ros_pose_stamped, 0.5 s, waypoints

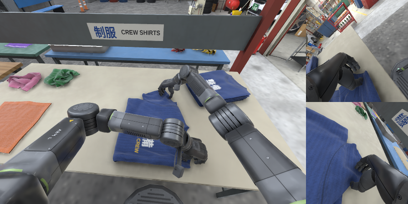R 657 -24 816, 1 0 -100, 42 91 1, 42, tips 15 17 125, 21 75 125, 4 74 125, -12 74 122, -28 76 109. L 275 -138 819, 0 1 -100, 1 100 1, 27, tips 15 -23 123, 21 -65 125, 4 -65 125, -13 -62 122, -28 -66 109. Base. Head 5 44. Camera 105 7 1354, 67 6 -74, 9 -100 -1
right_pose: {position: {x: 0.6570, y: -0.0243, z: 0.8157}, orientation: {x: 0.216, y: 0.976, z: 0.002, w: 0.004}}
right_gripper: {position: 0.0423}
right_thumb: {thumb_x: 0.0149, thumb_y: 0.0170, thumb_z: 0.1246}
right_index: {index_x: 0.0211, index_y: 0.0750, index_z: 0.1254}
right_middle: {middle_x: 0.0042, middle_y: 0.0737, middle_z: 0.1251}
right_ring: {ring_x: -0.0122, ring_y: 0.0737, ring_z: 0.1219}
right_little: {little_x: -0.0278, little_y: 0.0755, little_z: 0.1091}
left_pose: {position: {x: 0.2753, y: -0.1382, z: 0.8190}, orientation: {x: 0.003, y: 1.000, z: 0.003, w: 0.001}}
left_gripper: {position: 0.0270}
left_thumb: {thumb_x: 0.0146, thumb_y: -0.0229, thumb_z: 0.1235}
left_index: {index_x: 0.0209, index_y: -0.0650, index_z: 0.1252}
left_middle: {middle_x: 0.0040, middle_y: -0.0648, middle_z: 0.1249}
left_ring: {ring_x: -0.0125, ring_y: -0.0621, ring_z: 0.1221}
left_little: {little_x: -0.0280, little_y: -0.0660, little_z: 0.1093}
base: {forward: 0.0000, left: 0.0000, turn_left: 0.000}
head: {pan: 0.085, tilt: 0.766}

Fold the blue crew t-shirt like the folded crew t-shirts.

right_pose: {position: {x: 0.6583, y: -0.0210, z: 0.8135}, orientation: {x: 0.216, y: 0.976, z: -0.001, w: 0.002}}
right_gripper: {position: 0.0248}
right_thumb: {thumb_x: 0.0149, thumb_y: 0.0268, thumb_z: 0.1247}
right_index: {index_x: 0.0210, index_y: 0.0658, index_z: 0.1254}
right_middle: {middle_x: 0.0042, middle_y: 0.0642, middle_z: 0.1251}
right_ring: {ring_x: -0.0121, ring_y: 0.0620, ring_z: 0.1220}
right_little: {little_x: -0.0279, little_y: 0.0658, little_z: 0.1091}
left_pose: {position: {x: 0.2763, y: -0.1340, z: 0.8139}, orientation: {x: 0.002, y: 1.000, z: 0.001, w: 0.001}}
left_gripper: {position: 0.0215}
left_thumb: {thumb_x: 0.0148, thumb_y: -0.0210, thumb_z: 0.1240}
left_index: {index_x: 0.0209, index_y: -0.0564, index_z: 0.1252}
left_middle: {middle_x: 0.0040, middle_y: -0.0571, middle_z: 0.1249}
left_ring: {ring_x: -0.0126, ring_y: -0.0505, ring_z: 0.1219}
left_little: {little_x: -0.0274, little_y: -0.0563, little_z: 0.1093}
base: {forward: -0.0001, left: 0.0001, turn_left: 0.000}
